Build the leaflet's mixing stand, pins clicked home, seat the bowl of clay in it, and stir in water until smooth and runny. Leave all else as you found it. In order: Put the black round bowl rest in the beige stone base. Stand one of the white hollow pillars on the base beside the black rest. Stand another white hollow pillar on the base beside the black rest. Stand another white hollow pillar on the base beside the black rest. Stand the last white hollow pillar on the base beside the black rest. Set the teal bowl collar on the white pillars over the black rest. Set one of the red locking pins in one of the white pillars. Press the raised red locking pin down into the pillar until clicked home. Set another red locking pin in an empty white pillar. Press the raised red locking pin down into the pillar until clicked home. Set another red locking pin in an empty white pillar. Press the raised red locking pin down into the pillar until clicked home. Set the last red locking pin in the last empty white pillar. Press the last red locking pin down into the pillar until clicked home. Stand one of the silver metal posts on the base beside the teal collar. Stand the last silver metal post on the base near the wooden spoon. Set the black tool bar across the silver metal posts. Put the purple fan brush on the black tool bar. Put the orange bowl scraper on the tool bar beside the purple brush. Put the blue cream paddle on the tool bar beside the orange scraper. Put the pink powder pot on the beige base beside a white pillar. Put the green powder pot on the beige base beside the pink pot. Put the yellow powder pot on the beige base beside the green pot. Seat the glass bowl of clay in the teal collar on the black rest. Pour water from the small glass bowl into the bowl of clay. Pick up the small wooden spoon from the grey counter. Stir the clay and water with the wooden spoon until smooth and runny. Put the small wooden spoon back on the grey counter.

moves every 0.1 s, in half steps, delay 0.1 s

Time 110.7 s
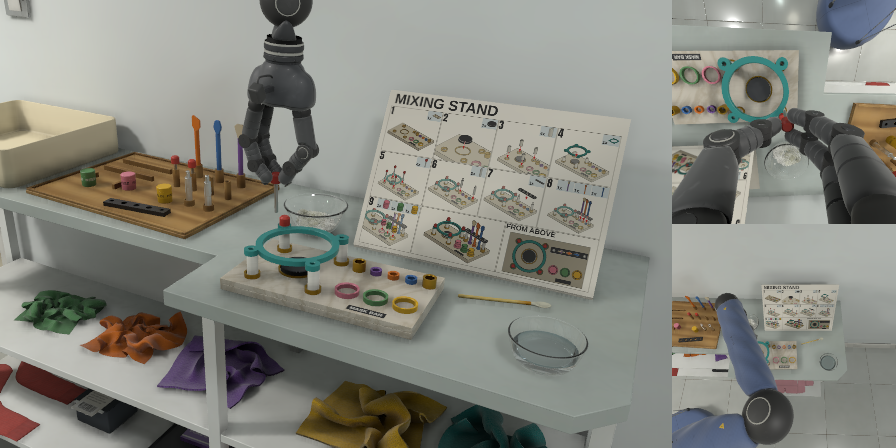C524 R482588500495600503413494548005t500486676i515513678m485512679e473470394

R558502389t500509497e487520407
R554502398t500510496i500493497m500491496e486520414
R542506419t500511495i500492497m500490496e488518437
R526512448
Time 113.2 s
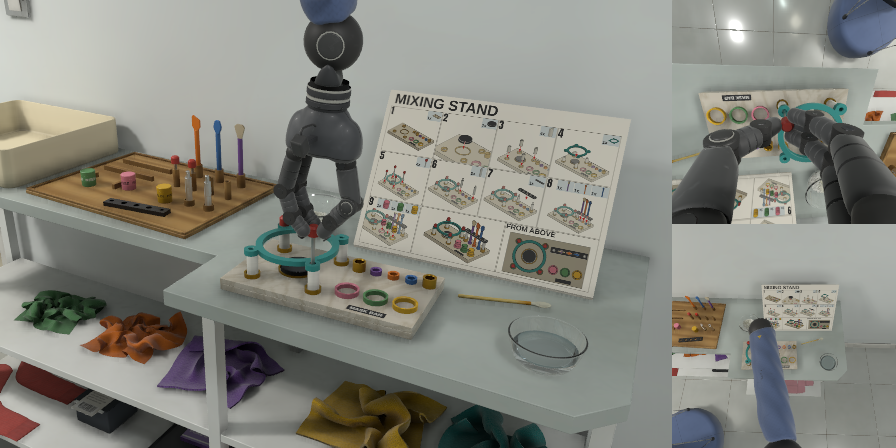C524 R496597475494600505413492548005t500486676i515513678m485512678e470478372

R498508501
R496512500
R496514502
R496514500
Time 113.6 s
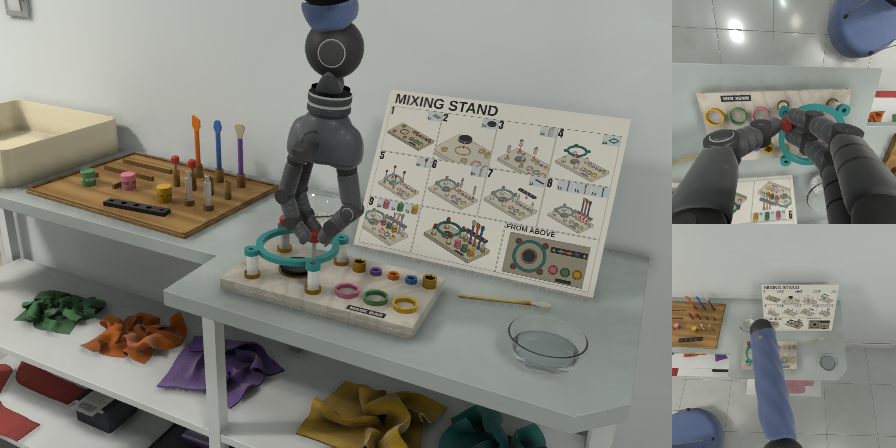C524 R496600475494600505413492548004t500486676i515513678m485512678e471480372

R497512499
R497508499t500508497
Rt500509496i500493497m500491497
Rt500511496i500492497
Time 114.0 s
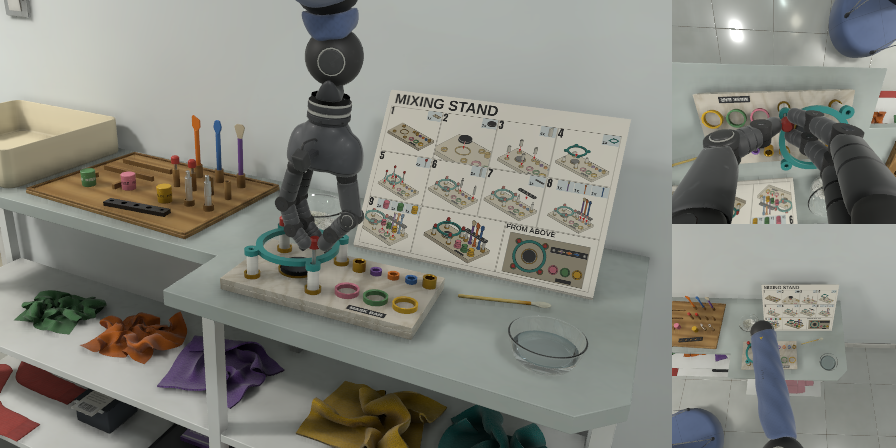C524 R496602475494600505413492548004t500486676i515513678m485512678e471480372

Rm500490496
Rt500508497i500494498m500492497
Rt500503499i500498499m500497499
Rt500499500i500501500m500501500
Rt500498500i500502500m500502500
Rt500496500i500503500m500503500
R496498500t500496500i500504500m500504500
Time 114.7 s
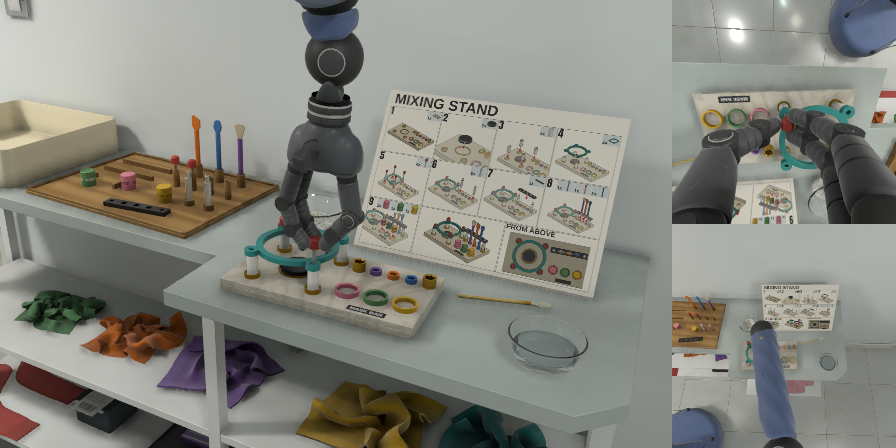C524 R496602475494600505413492548008t500484677i515515678m485513679e471481372

R496498500i500504500m500504500
hold
R496494500i500501500m500503500
R498476501
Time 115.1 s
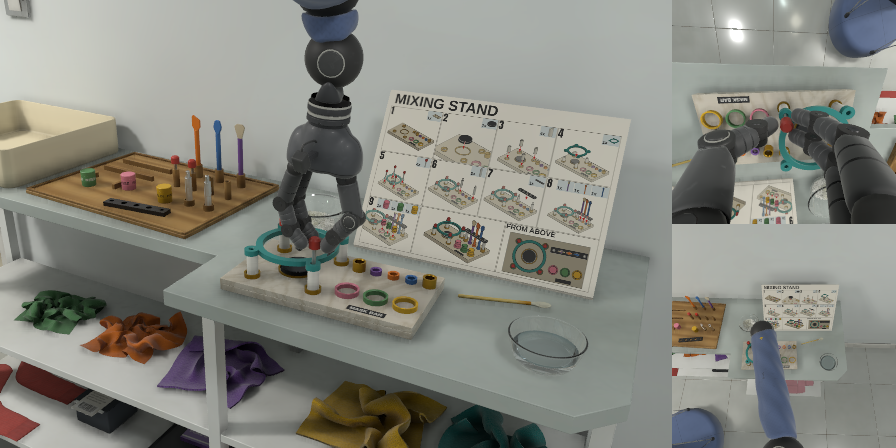C524 R496602475494600505413492548015t500481677i515519678m485518679e471481372

R498460501t500499500e496484497
R496456502m500500499e496480502
R493464503
R484476508497500499500
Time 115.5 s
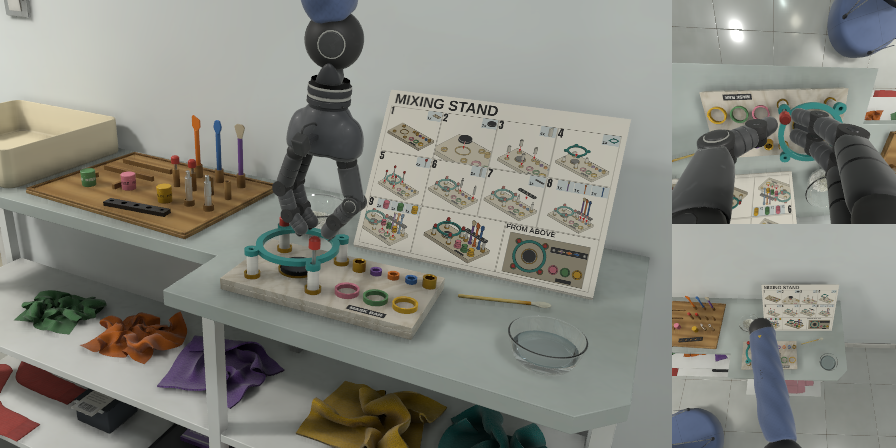C524 R496596475494600505413492548016t500480677i515519678m485519678e470478372

R475488512496500500500
R474496515
R479500512
R486502504
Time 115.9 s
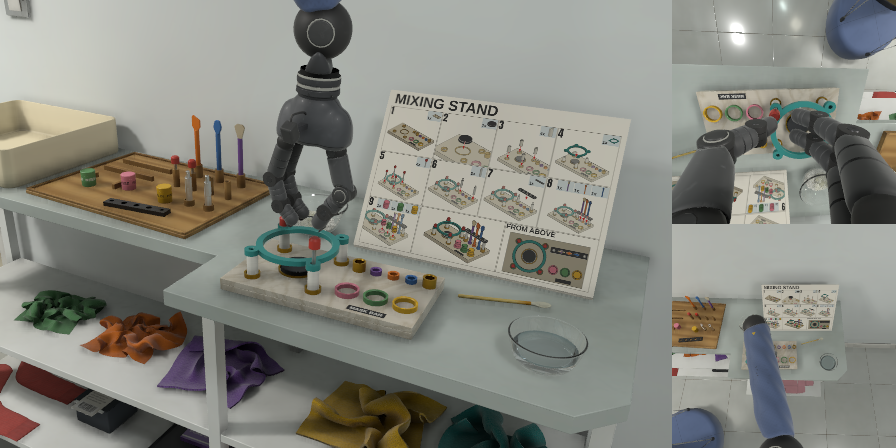C524 R492594478494600503413493548016t500480677i515519678m485518678e470476374

R494504501
R496504500
R498506501
R498514501
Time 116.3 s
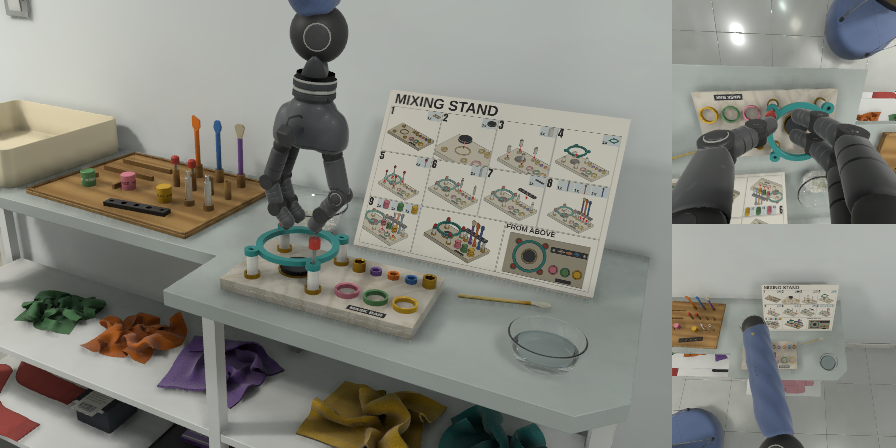C524 R491595478494600504413493548016t500480677i515519678m485518678e471477374

R497520499
R496522500
R496524500
R495530498
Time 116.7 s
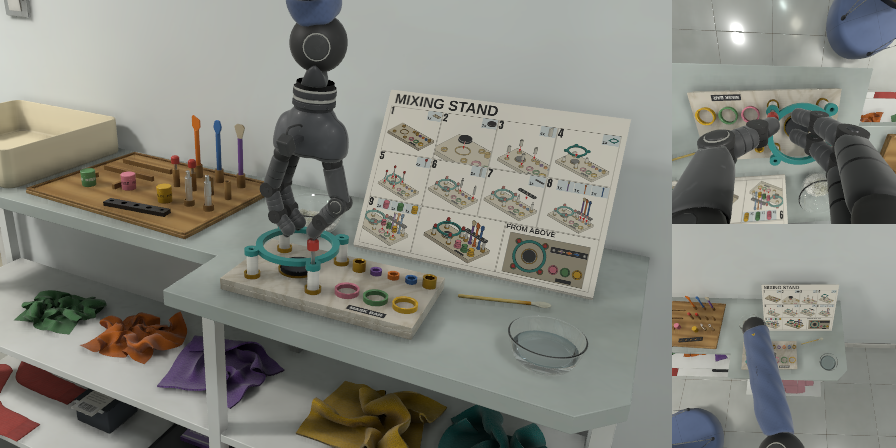C524 R491599478495600503413494548013t500484675i515519678m485518678e471478375

R496534497t500495502e504514509
R497532499t500494503
R496528500t500494503
R495520498t500494503
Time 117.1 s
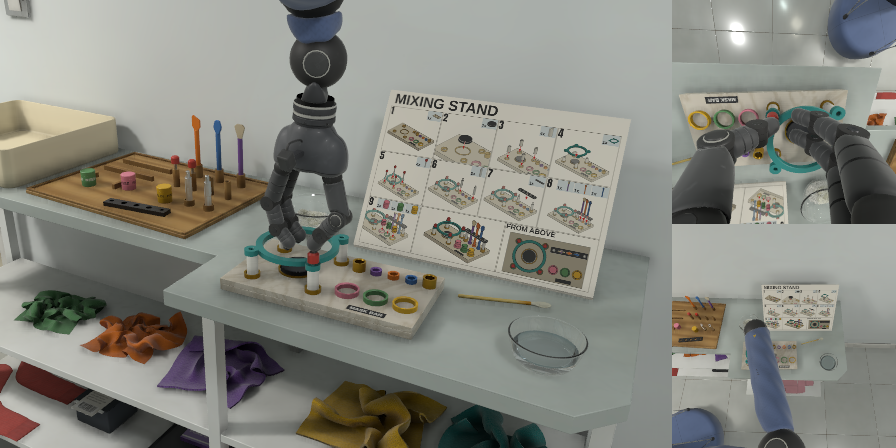C524 R492604478495600503413494548014t500482675i515519678m485518678e472480377

hold
Rt500493503
Rt500493504
R496512500t500489504i500503500m500503500
R494494501t500487504
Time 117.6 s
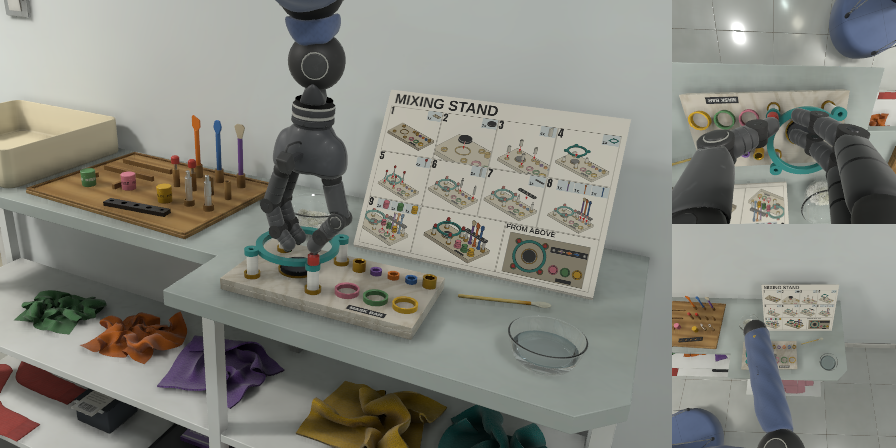C524 R492604478495600503413495548014t500482675i515519678m485519678e472480377

R492476506t500486504
R478466533
R459464563t500502499e508478549
R442470593t500507498e513478584
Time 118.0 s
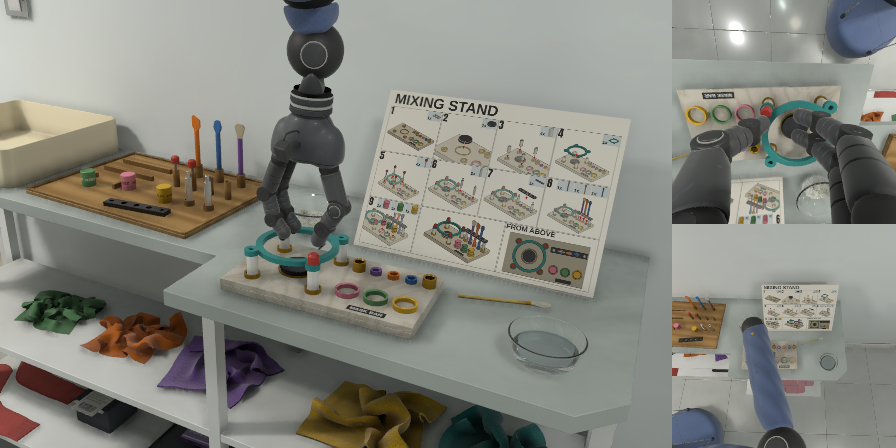C524 R488600484494600504413493548029t500470679i515522678m485521678e472477381

R435476607e514482595
R433482613e512490602
R436484609500500500500t500502499e508488602
R436486609e504492608
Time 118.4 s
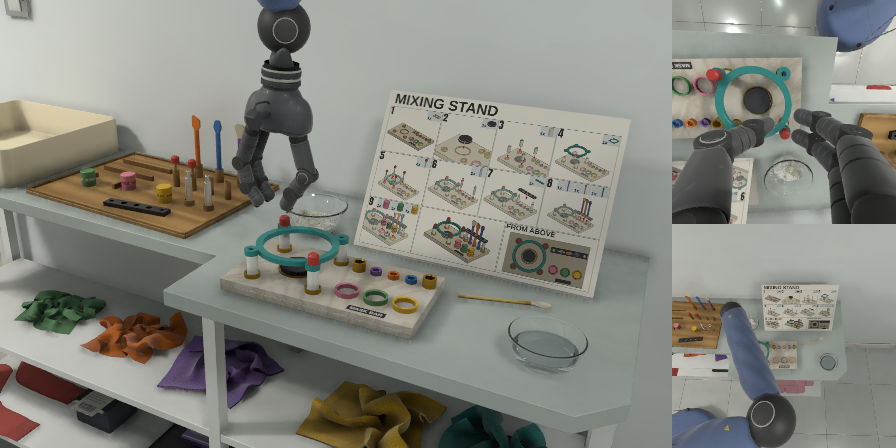C524 R475596507494600503413494548023t500476677i515522678m485521678e475473402

R434486610e500494608
R434488610e496496610
R433492611502500499500e493502612
R433494611e488504612
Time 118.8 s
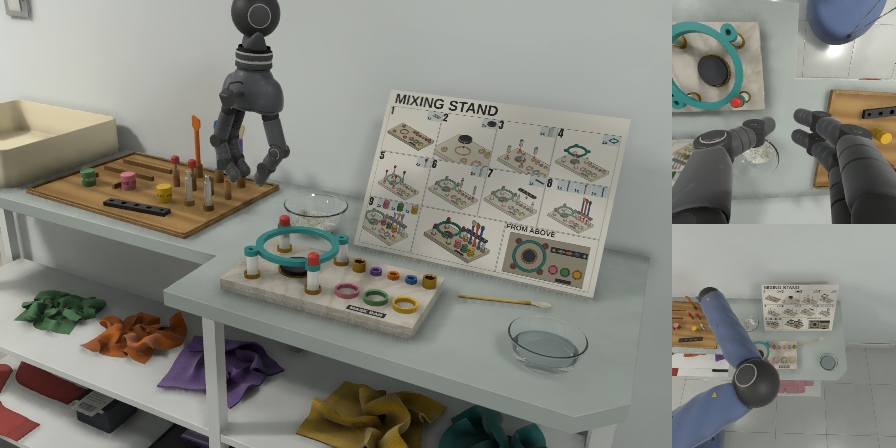C524 R464594527494600502413494548022t500477676i515522678m485521678e474471420

R434498610e483508614
R435498612502500499500e478508614
R435504612e474512614
R434504610e469514614
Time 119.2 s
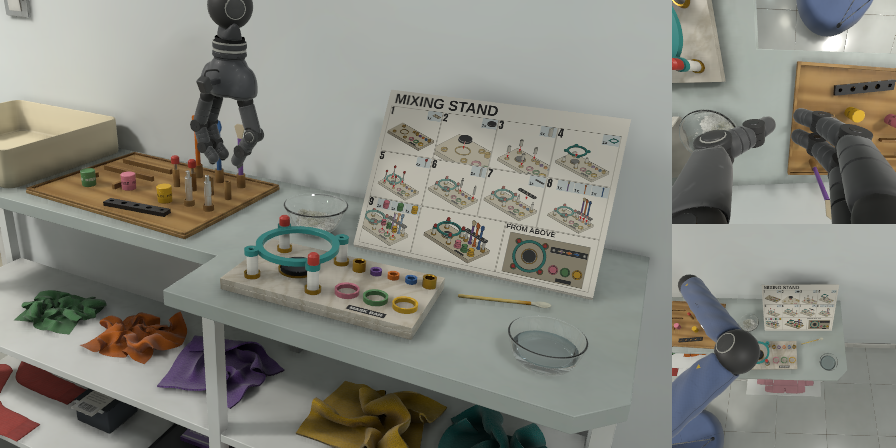C524 R449595553495600502413494548022t500477676i515522678m485521678e469471450

R434506610e464514612
R434508608
R434510608501500497500
R439506601
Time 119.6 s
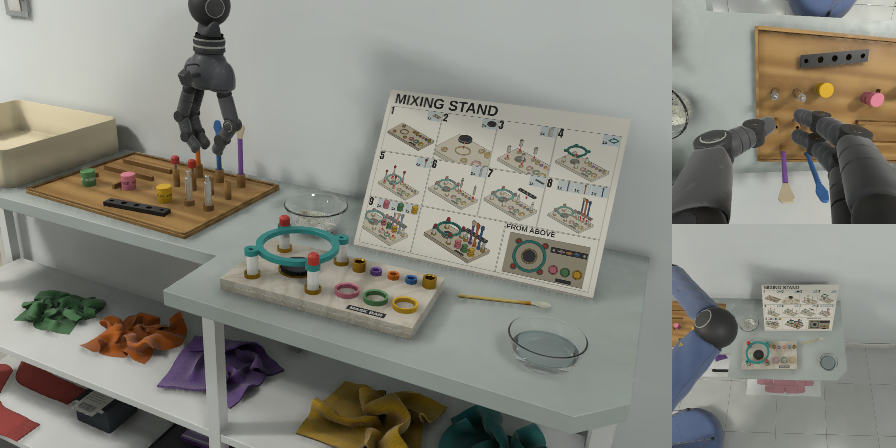C524 R437596574495600502413494548022t500477676i515522678m485521678e463473468

R447508589
R464514559e470520558
R479518532e481516535
R492512511
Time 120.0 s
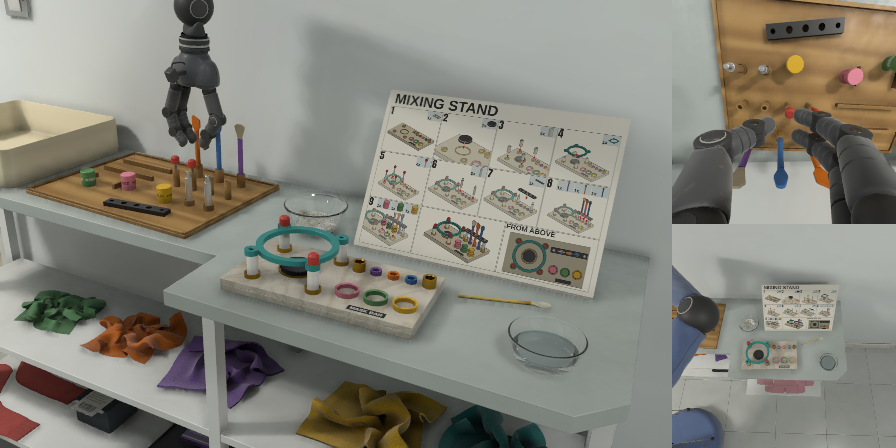C524 R428599590496600502413495548022t500477676i515522678m485521678e455477486

hold
hold
R498498501500500500500
R496498502
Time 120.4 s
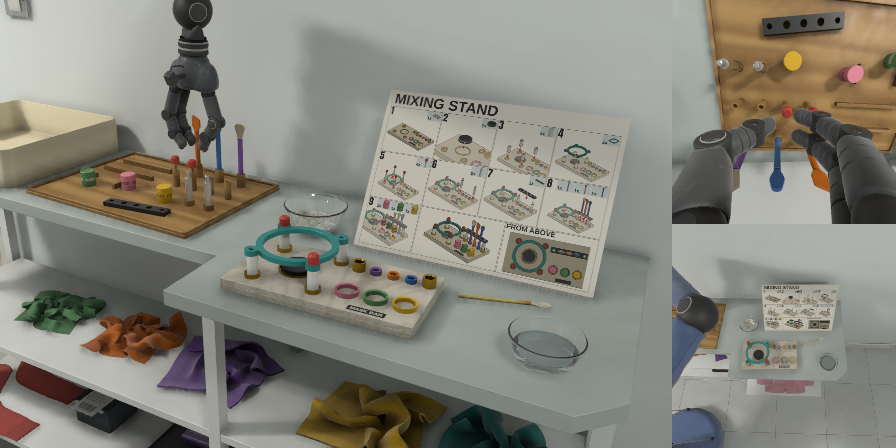C524 R428600591496600503413495548022t500477676i515522678m485521678e454478488

R496500500
R495508494
R493520490
R492530493
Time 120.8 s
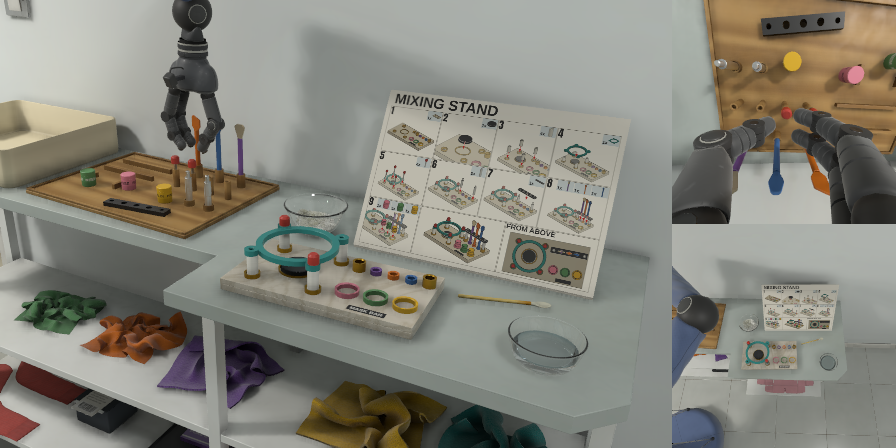C524 R427602590496600503413495548022t500477676i515522678m485521678e454478488

R494534496
R494532501
R496526502
R496514502
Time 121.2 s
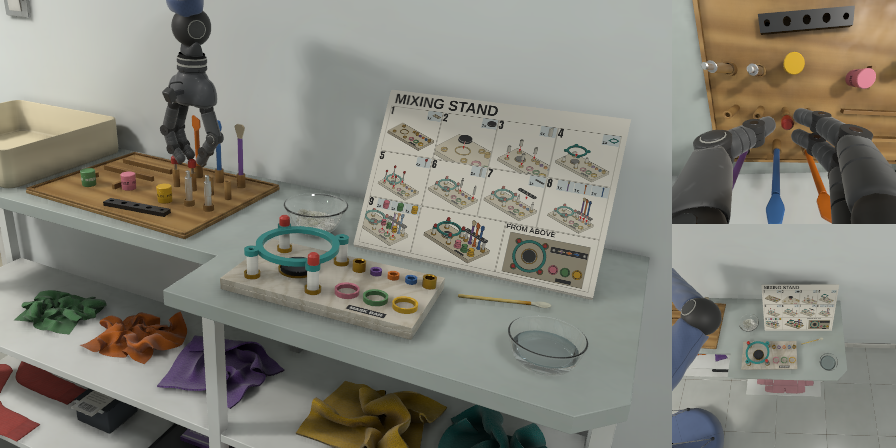C524 R427610589495600502413495548022t500477676i515522678m485521678e455484489

hold
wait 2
Rt500504500i500497500m500496500
Rt500505500i500496500
Rm500496500
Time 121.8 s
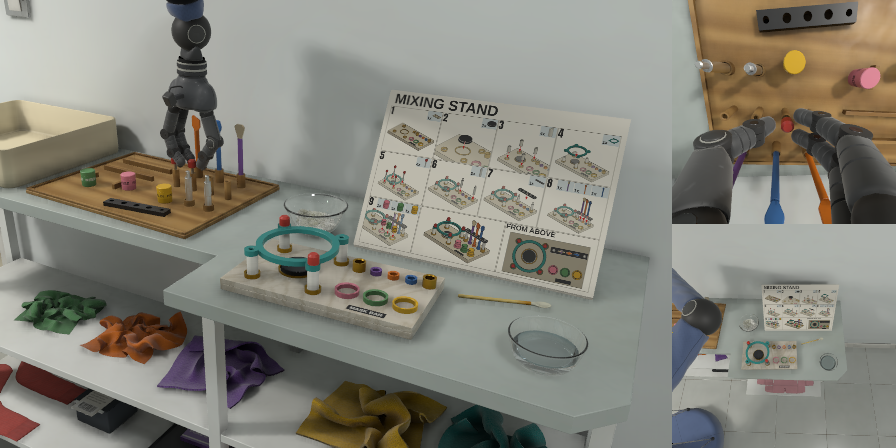C524 R427610589496600503413495548021t500478676i515521678m485521678e455484489

Rt500505500i500496500m500496500
Rt500505500i500496500m500496500
R497498499i500496500m500496500
Rt500505500i500496500m500495500
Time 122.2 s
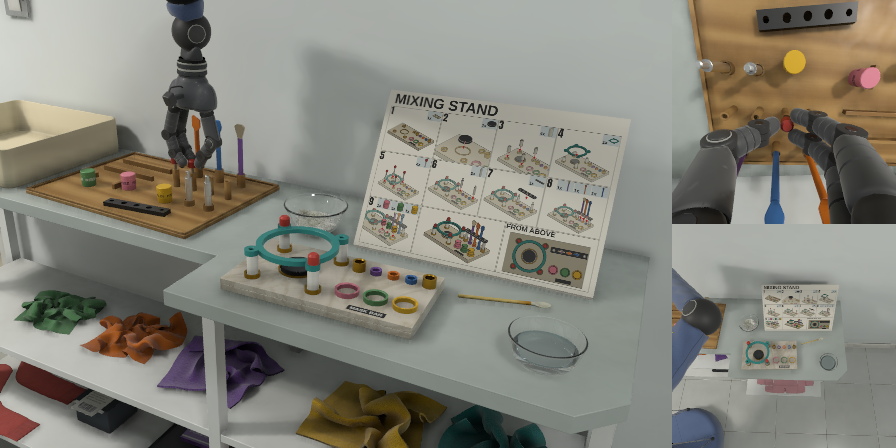C524 R427610589496600503413495548009t500485677i515516678m485516678e455484489

Rt500501500i500501500m500499500
Rt500505498i500497499m500497499
Rt500509496i500494498m500494497
R496496500t500511495i500491497m500491496
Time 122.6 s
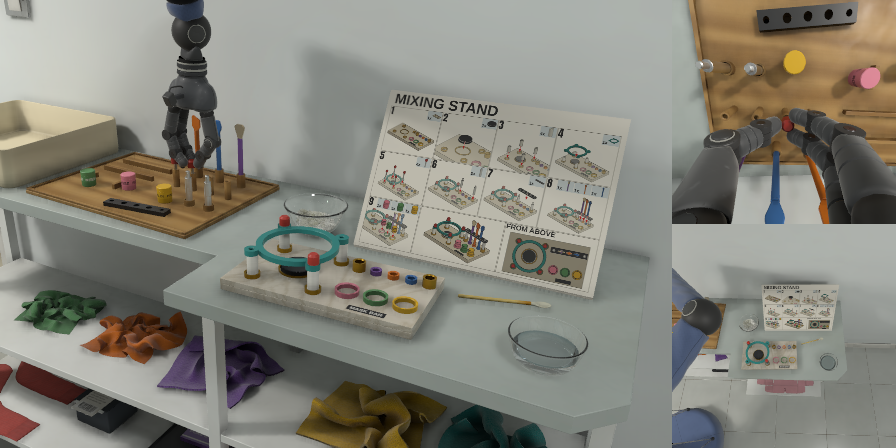C524 R427610589496600503413495548007t500486677i515515678m485515678e455484489

R496478500
R498456501t500511496i500492497m500491497
R498434501e496462495
R498424496e496454491
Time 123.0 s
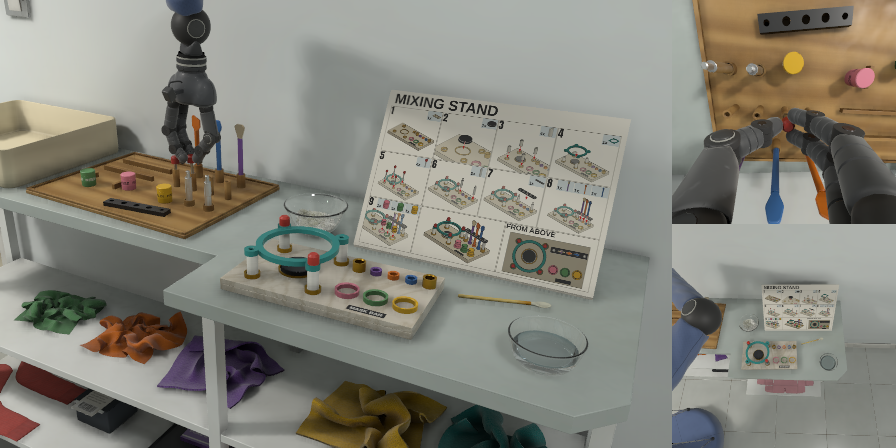C524 R427606589496600503413495548004t500487676i515514678m485514678e455482488

R506426480t500510495i500492497e504454476
R518440454
R532458423
R543474398
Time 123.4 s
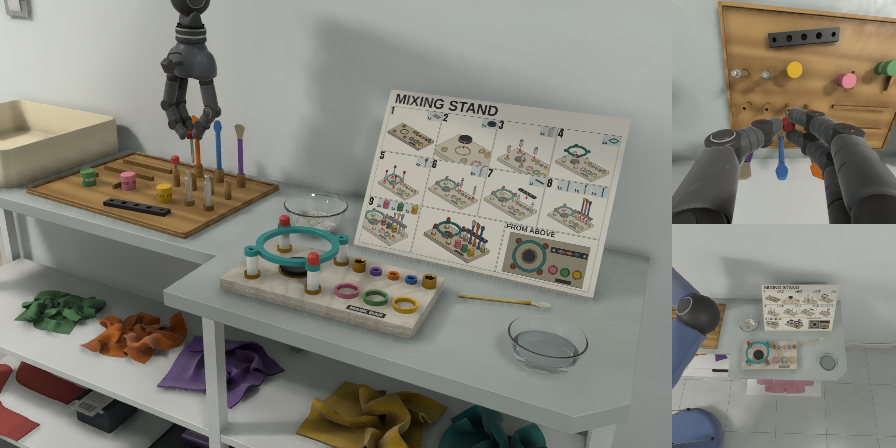C524 R429592585496600503413495548004t500488676i515514678m485514678e456472481

R548482385e549490391
R549482382e541486390
R547484383e537490390
R548486385e533494387
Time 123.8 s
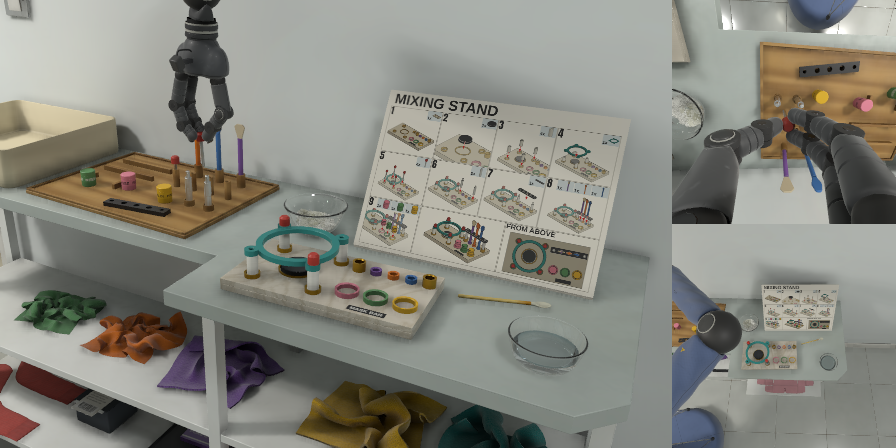C524 R440588559496600503413495548004t500488676i515514678m485514678e468468452

R548490385e530500384
R550492384e525502383
R549494382e518502383
R547498383e514504383
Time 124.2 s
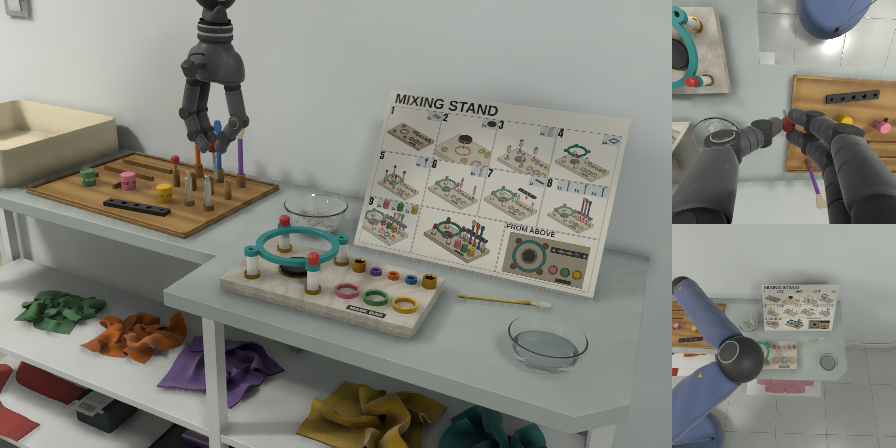C524 R449586538496600503413495548004t500488676i515514678m485514678e472467433

R549500382e509510383
R548504385498500501500e505514383
R548506385e500518383
R548506385e495518385
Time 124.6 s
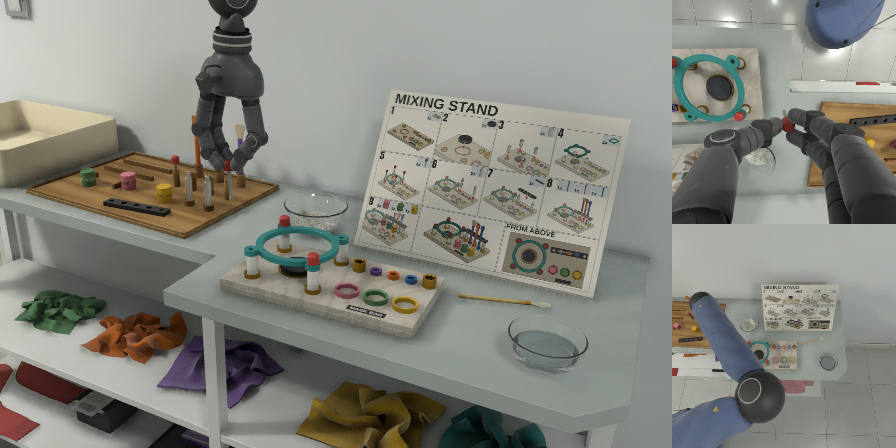C524 R461587510495600503413494548004t500488676i515514678m485514678e474469401

R543506394
R538506407
R525510435
R512514464
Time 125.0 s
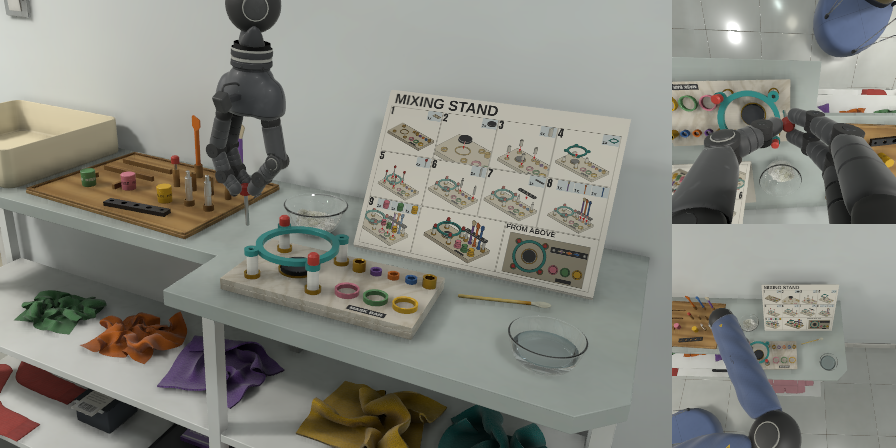C524 R470589491495600503413494548004t500488676i515514678m485514678e472472385

R503510488
hold
R498496501
hold
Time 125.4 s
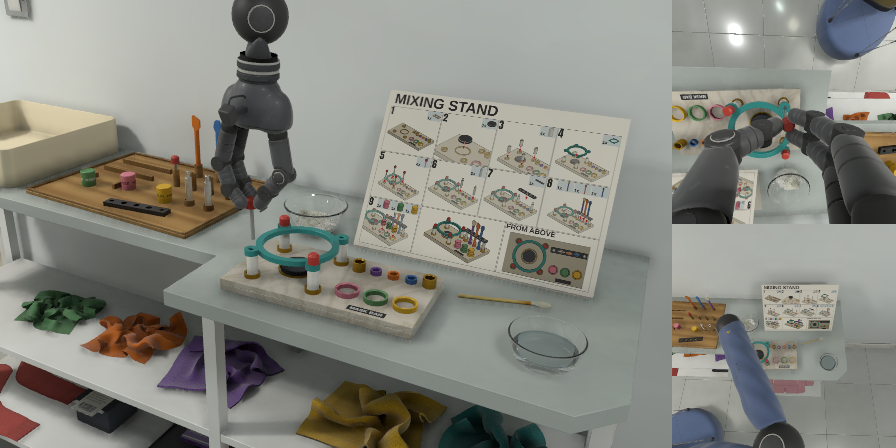C524 R472591486495600503413495548004t500488676i515514678m485514678e472474380

hold
R496502500501500502500
R496506500502500504500
R497510499
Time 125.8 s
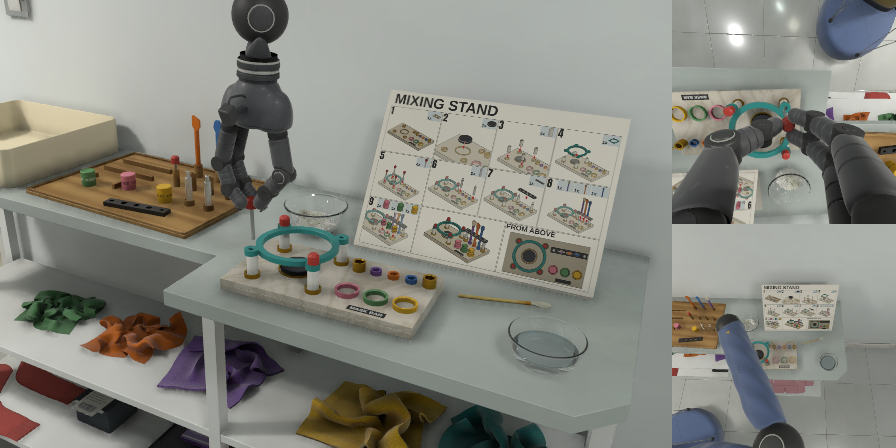C524 R471592486494600503413494548004t500488676i515514678m485514678e472475380

R498508501
R496508502
R496506500
R496508500
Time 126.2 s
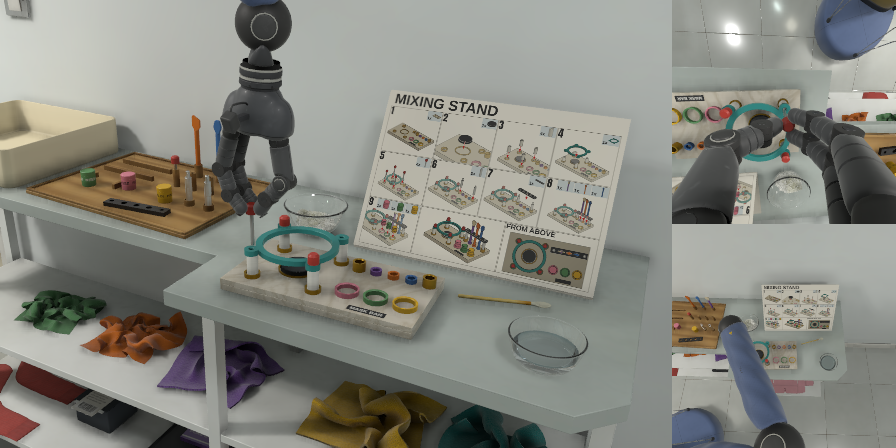C524 R472594486494600503413493548004t500488676i515514678m485514678e472476380

R496508500t500509496m500490496e501502502
R497508499
R497504499
hold
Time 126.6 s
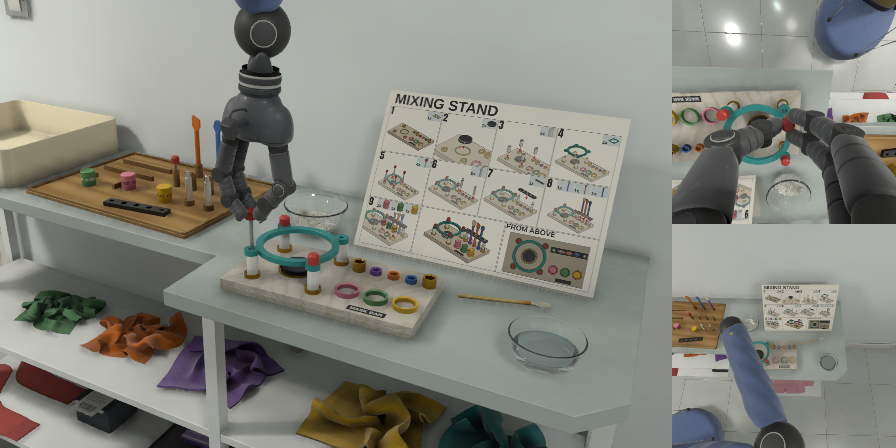C524 R471596486494600503413493548004t500487676i515514678m485514678e472476381

hold
hold
R498500501
R497502499
R497504499
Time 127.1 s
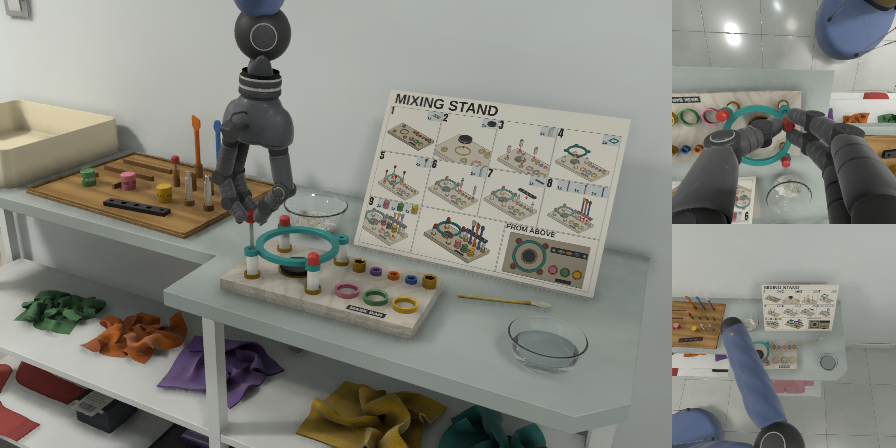C524 R472597486494600503413493548004t500487676i515514678m485514678e472477381

R497506499
R498512501
R498514501
R498514501
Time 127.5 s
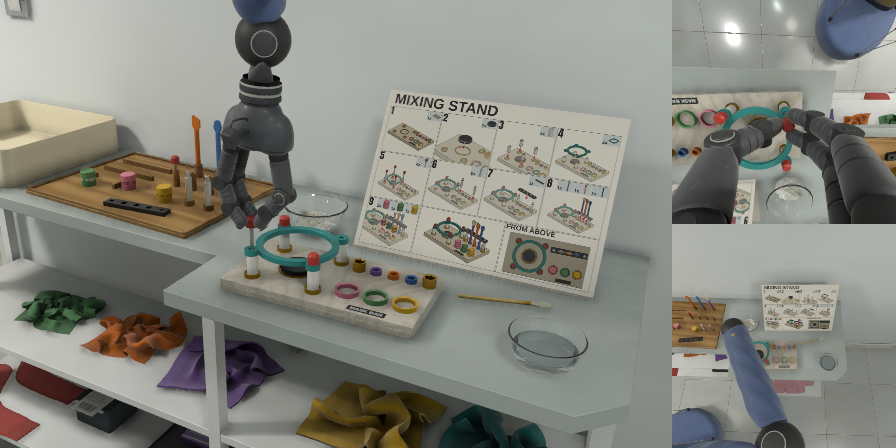C524 R472600486494600503413493548004t500487676i515514678m485514678e473478381

R497514499
hold
hold
hold
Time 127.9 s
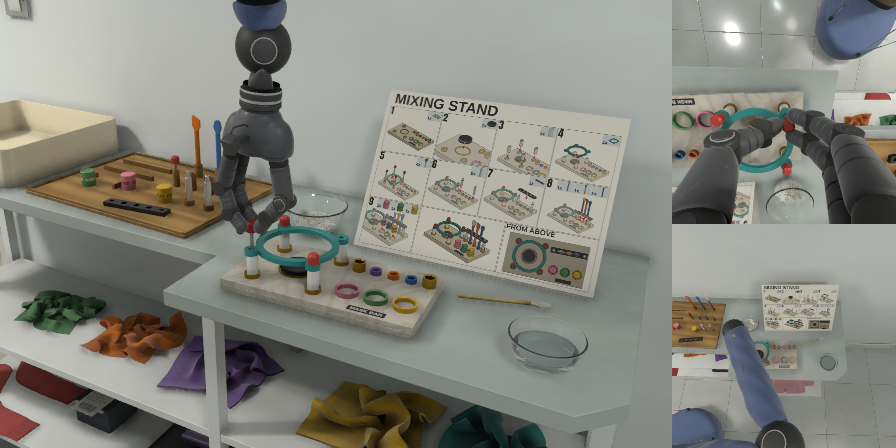C524 R472601486494600504413493548004t500488676i515514677m485513677e473479381

Rt500507498i500494498m500493498
Rt500502499i500498499m500498499
R496504500t500499500i500501500m500501500
Rt500498500i500502500m500502500
Rt500497500i500504500m500504500
hold
